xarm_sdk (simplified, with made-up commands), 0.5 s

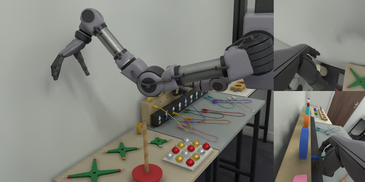R 478 -594 111, 28 -16 -95, -70 -71 -8, 0, tips 13 39 107, 21 53 110, 5 45 63, -12 43 55, -28 40 51. L 693 238 497, -6 9 -99, -86 -51 1, 96, tips 15 12 123, 26 -105 124, 5 -106 125, -16 -106 122, -40 -102 103. Base. Camera 63 1173 806, 34 -88 -34, -94 -34 -6
right.set_servo_cartesian([478.2, -594.1, 110.8, -175.0, -18.2, -46.3])
right.set_gripper_position(0)
right.move_thumb(13.2, 39.0, 107.2)
right.move_index(21.4, 52.7, 109.7)
right.move_middle(5.0, 45.0, 62.6)
right.move_ring(-11.8, 43.4, 55.5)
right.move_little(-27.7, 39.9, 50.7)
left.set_servo_cartesian([693.3, 237.5, 496.7, 179.7, 6.0, -59.1])
left.set_gripper_position(850)
left.move_thumb(15.0, 12.0, 123.1)
left.move_index(25.9, -105.4, 124.4)
left.move_middle(5.0, -106.2, 125.3)
left.move_ring(-16.1, -106.3, 121.7)
left.move_little(-39.7, -102.0, 103.2)
base.move(0.0, 0.0, 0.0)

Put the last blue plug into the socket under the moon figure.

right.set_servo_cartesian([469.6, -591.9, 112.0, -175.1, -17.9, -46.1])
right.move_thumb(15.3, 37.6, 106.4)
right.move_index(21.3, 54.3, 107.9)
right.move_middle(5.0, 44.0, 68.5)
right.move_ring(-11.8, 42.4, 60.5)
right.move_little(-26.7, 37.9, 55.7)
left.set_servo_cartesian([693.8, 237.3, 497.0, 179.7, 6.0, -59.1])
